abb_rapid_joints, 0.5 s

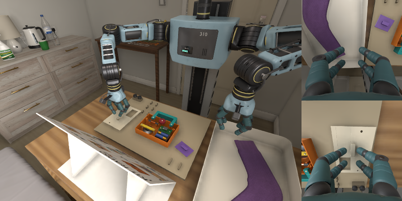R joints 95 47 -108 94 -87 75 -44, 505 -227 67, 0 1 -100, -1 -100 -1, 21, tips 18 -19 130, 19 19 131, -19 19 131, -19 -19 131. L joints 122 59 -124 110 104 -80 135, 442 263 155, -3 0 -100, 0 -100 0, 32, tips 19 24 131, 19 -24 131, -19 -24 131, -19 24 131. Torso joints 629. Base. Camera 914 242 563, -67 -45 -59, -53 85 -4
T_ROB_R: MoveAbsJ [94.9,47.1,-108.2,93.5,-87.3,74.9,-43.9], vmax, fine, tool0;
T_ROB_R: g_MoveTo 21.4;
T_ROB_R: Set_thumb [18.2,-18.7,130.5];
T_ROB_R: Set_index [18.6,18.9,130.9];
T_ROB_R: Set_middle [-18.6,18.6,130.8];
T_ROB_R: Set_ring [-18.6,-18.9,131.3];
T_ROB_L: MoveAbsJ [121.7,58.6,-124.0,110.4,104.2,-80.2,135.3], vmax, fine, tool0;
T_ROB_L: g_MoveTo 32.2;
T_ROB_L: Set_thumb [18.6,24.1,131.4];
T_ROB_L: Set_index [18.6,-24.4,131.0];
T_ROB_L: Set_middle [-18.6,-24.4,131.1];
T_ROB_L: Set_ring [-18.6,24.4,131.1];
Set_torso [628.6];
Set_base [0.0,0.0,0.0];

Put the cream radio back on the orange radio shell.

T_ROB_R: MoveAbsJ [94.7,47.2,-108.3,93.1,-87.6,74.6,-43.0], vmax, fine, tool0;
T_ROB_R: Set_thumb [18.1,-17.8,130.4];
T_ROB_R: Set_index [18.6,19.0,130.8];
T_ROB_R: Set_middle [-18.6,18.1,130.8];
T_ROB_R: Set_ring [-18.6,-19.0,131.3];
T_ROB_L: g_MoveTo 32.9;
T_ROB_L: Set_thumb [18.6,24.3,131.4];
T_ROB_L: Set_index [18.6,-25.0,131.4];
T_ROB_L: Set_middle [-18.6,-24.8,131.2];
T_ROB_L: Set_ring [-18.6,24.8,131.2];
Set_base [-0.1,0.0,0.0];
